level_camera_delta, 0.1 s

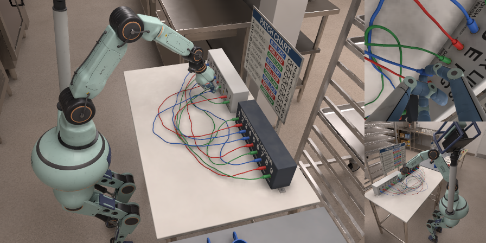R 151 970 1260, 41 90 14, 86 -44 26, 17, tips 0 28 101, 11 2 143, -11 1 143. Base. Camera 1037, 0 68 73, 100 0 0

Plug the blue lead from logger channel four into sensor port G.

R505504501500501499485t500500500i481498490m517498490 B500500500
